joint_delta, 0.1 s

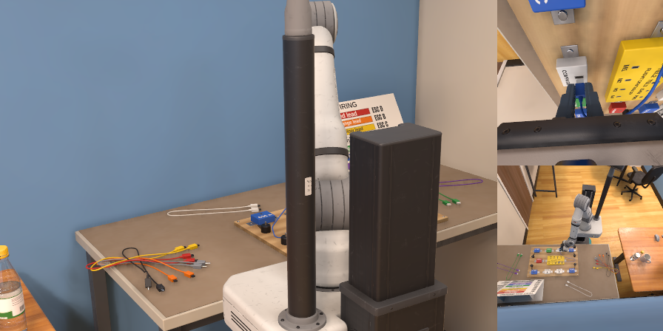R joints 25 26 140 -98 29 156, 374 -265 888, 4 -55 -83, 100 7 0, 14. Torso joints 514. Base. Camera -1044 737 1576, 85 -43 -29, -46 -89 -3

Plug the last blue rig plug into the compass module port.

R500512500479501524486
